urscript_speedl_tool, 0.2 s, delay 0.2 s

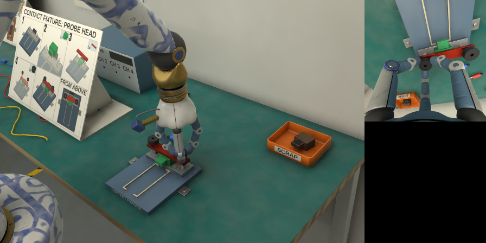R -65 581 725, 0 100 1, -3 -1 100, 22, tips 0 -19 145, 17 10 146, -16 9 147. Base. Camera 651, -6 57 82, 99 11 0

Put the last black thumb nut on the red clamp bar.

speedl(in_tool([0.002, 0.003, -0.004, 0.01, 0.04, 2.11]), a=5)
rq_move(242)
set_thumb([0.000, 0.000, 0.000])
set_index([0.000, 0.000, 0.000])
set_middle([0.000, 0.000, 0.000])
set_base([0.000, 0.000, 0.00])
